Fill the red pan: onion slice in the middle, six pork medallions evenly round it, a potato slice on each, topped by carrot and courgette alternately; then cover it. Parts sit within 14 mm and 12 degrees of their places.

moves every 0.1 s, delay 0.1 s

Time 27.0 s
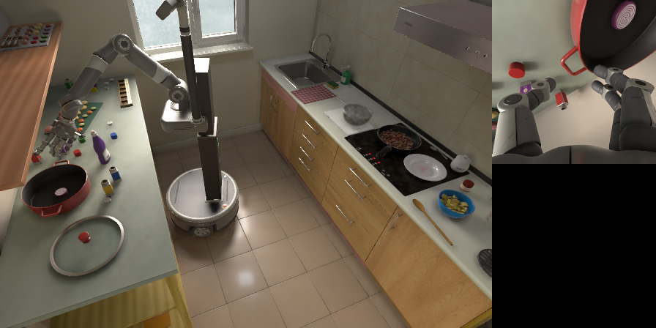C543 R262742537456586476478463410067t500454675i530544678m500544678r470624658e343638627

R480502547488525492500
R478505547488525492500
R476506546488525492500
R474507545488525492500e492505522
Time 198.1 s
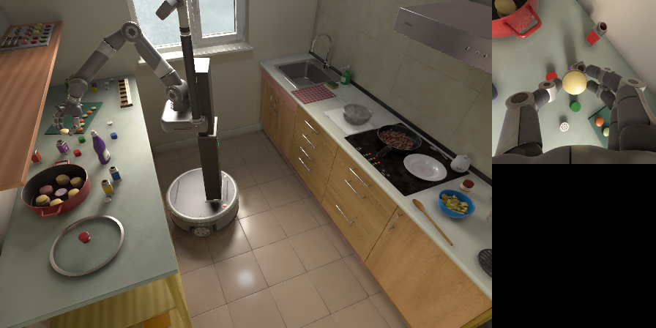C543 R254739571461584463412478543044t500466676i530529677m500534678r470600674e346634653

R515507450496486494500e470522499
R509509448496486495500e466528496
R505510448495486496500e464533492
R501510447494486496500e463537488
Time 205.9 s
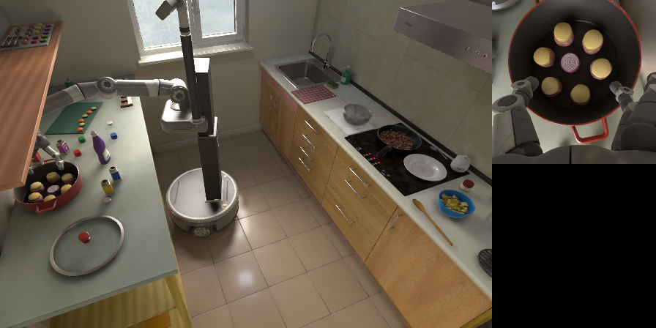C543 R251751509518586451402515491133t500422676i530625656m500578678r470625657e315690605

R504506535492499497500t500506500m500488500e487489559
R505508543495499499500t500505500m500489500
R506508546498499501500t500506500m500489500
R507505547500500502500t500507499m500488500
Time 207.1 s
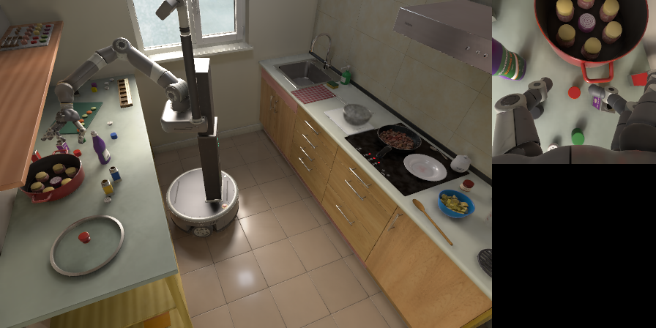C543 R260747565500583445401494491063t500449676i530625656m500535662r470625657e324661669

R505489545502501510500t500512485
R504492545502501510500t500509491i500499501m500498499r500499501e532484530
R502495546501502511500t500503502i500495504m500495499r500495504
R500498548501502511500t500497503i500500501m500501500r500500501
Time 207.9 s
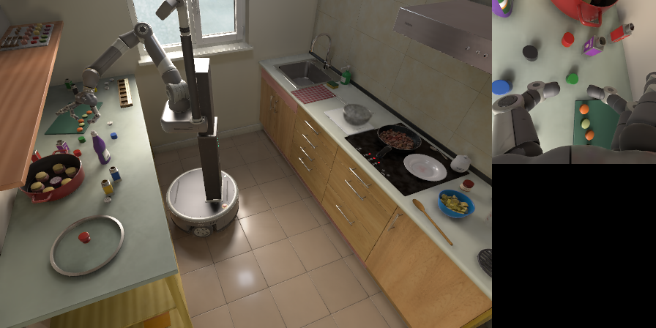C543 R261743606470581450408462495046t500464660i530624657m500533660r470624657e353646693

R485509544505500504500i500500501m500499500r500500501
R482510542507501501500t500502497i500501499m500502500r500501499e500506508
R480510540508501499500m500501500e494505502
R478510539509500497500e488505496
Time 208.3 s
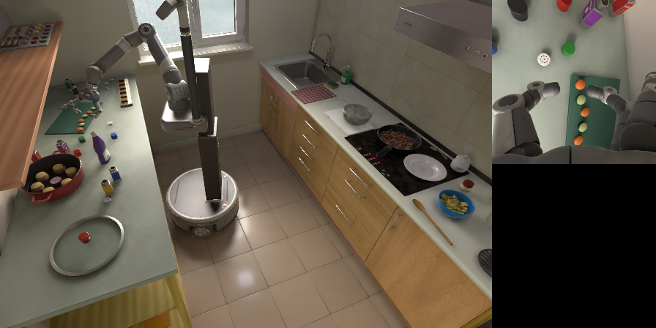C543 R253748628466584458409459491045t500465658i530624657m500532660r470624657e355649700

R475510537510499495500e482507492
R473511536511499494500e476509488
R472512535512500493500e473510485
R472513534512501492500e469513482
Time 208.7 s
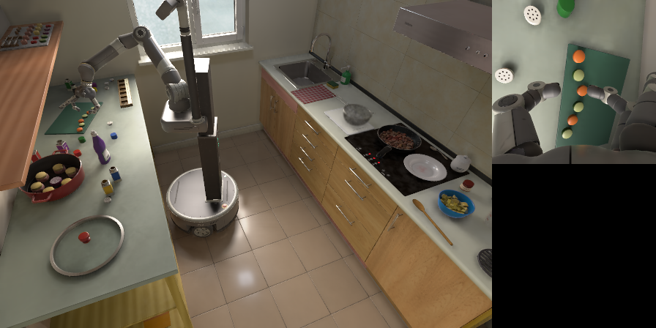C543 R242753645475592471406470484045t500465658i530625657m500533660r470624657e346654696

R472513533513501491500e467516479
R472514533513500491500
R475515529512500491500
R481514520511500492500
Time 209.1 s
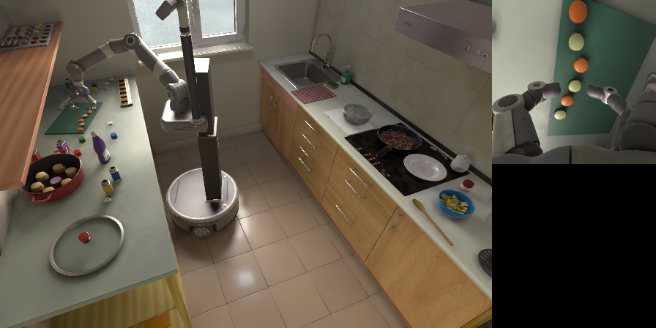C543 R231759658487598486403484481045t500465658i530625657m500533660r470625657e334660690

R488514511509500493500
R495519504508500493500
R499522500506500495500
R499519499504500497500
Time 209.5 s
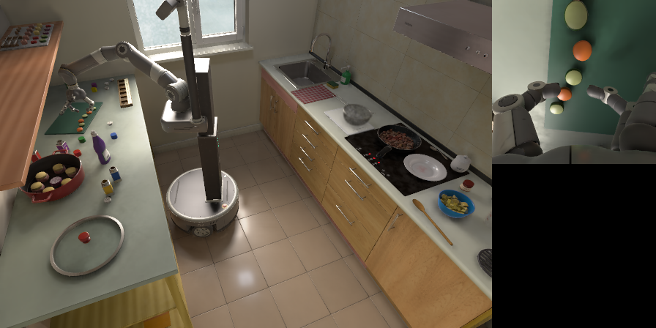C543 R227767663499600498402498480045t500465658i530625657m500533660r470625657e323669680

R500513499
hold
R500501500
hold
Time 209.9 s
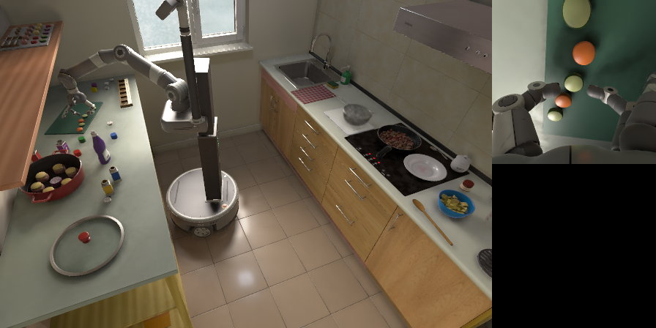C543 R227771663500600500402500480045t500465658i530625657m500533660r470625657e320673678

hold
R500505500
R500509500
R500510500
R500508500
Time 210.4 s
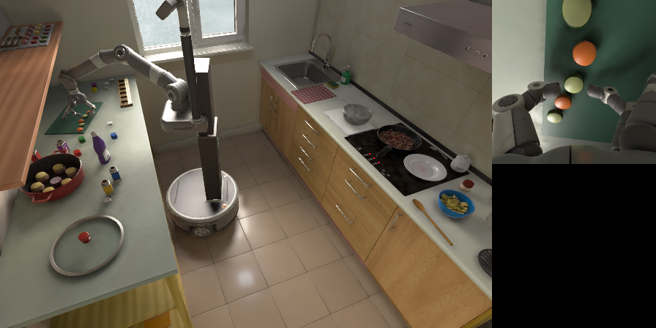C543 R227773663500600500402500480045t500465658i530625657m500533660r470625657e320673678

hold
hold
Rt500506500m500497501
Rt500513500m500489501
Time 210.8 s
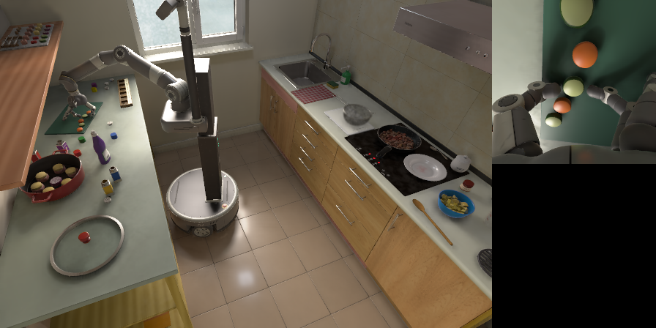C543 R227775663500600500402500480043t500466658i530625657m500532659r470625657e319674678

Rm500489501
Rt500500499m500499500
Rt500499499i500495504m500499498r500495504
Ri500493506r500493506
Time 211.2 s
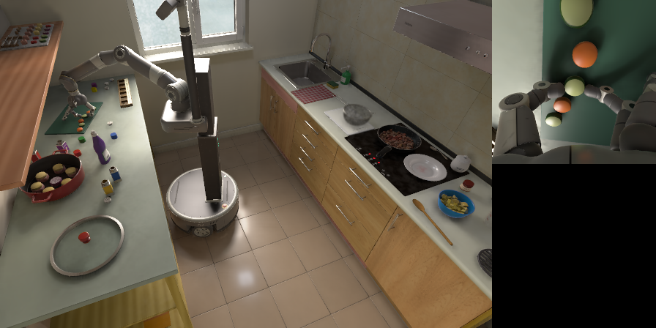C543 R227775663500600500402500480033t500471658i530624658m500527660r470624658e319674678

Rt500502499i500493506m500497499r500493506
Ri500492506r500492506
Ri500492506r500492506
R501499500i500492506r500492506
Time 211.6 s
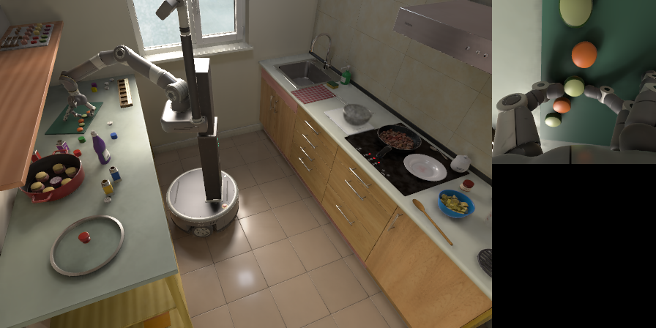C543 R227775663499600500402499480032t500472657i530618662m500527659r470618662e319674678

R501498500i500492506r500492506
R501496500498500500500i500492505r500492505
R502494498496500501500i500493505
R505491489494500501500i500494503r500495503
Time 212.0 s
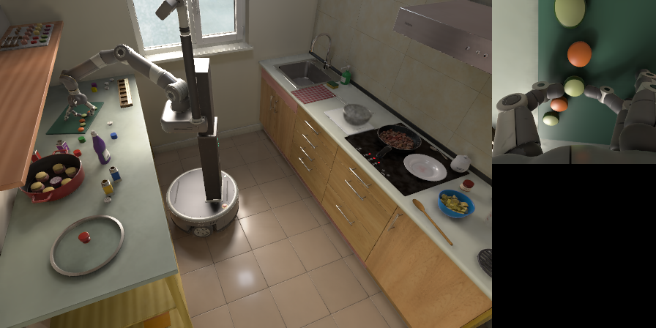C543 R227773663498600498402498480032t500472657i530610668m500527659r470610668e320673679

R509489478492500502500i500497502m500498500e511492513
R513487465489500503500i500500499r500500501
R517485459487499504500i500503499r500501499
R518485455487497504500i500503498r500501499
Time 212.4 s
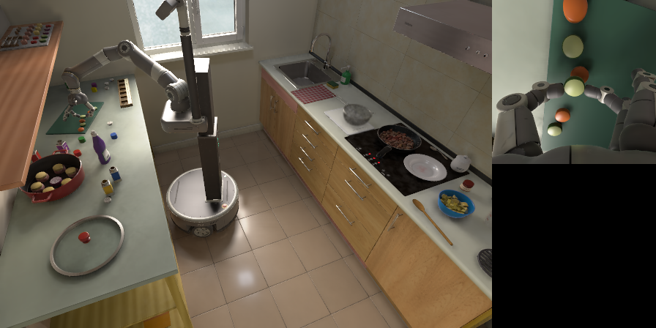C543 R232768651494599485402491480032t500472657i530607670m500527660r470609669e325669684

R518485453487495504500
R519485453488492505500e512494514
R520485454490490505500m500497499e510496512
R520486453492489505500t500502500i500498501m500496499r500499501e507497506
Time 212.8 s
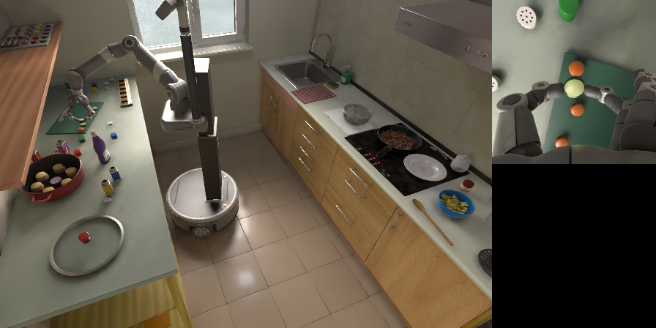C543 R241761627490593465406479472032t500472657i530610668m500527660r470609669e332664691

R520487453494489504500i500497502r500498501e504497502
R520487453495489504500i500497502r500497502
R521487454495490504500t500503499
R522487454496490503500
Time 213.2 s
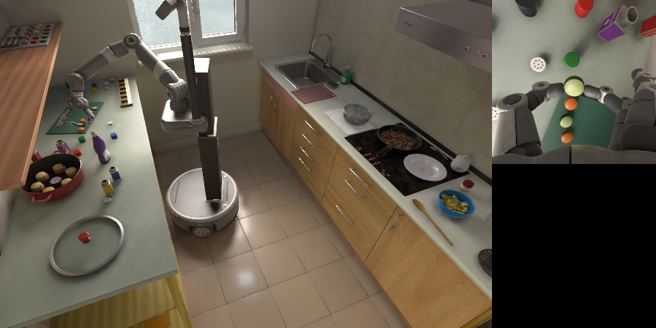C543 R249756609489590458413471460032t500472658i530607670m500526660r470607670e333662690

R521487453497489503500t500502499i500501499m500498499r500501499
R520488452497489503500i500503499r500503498
R520489453498490502500i500503498e492500486
R519490452498490502500m500497499
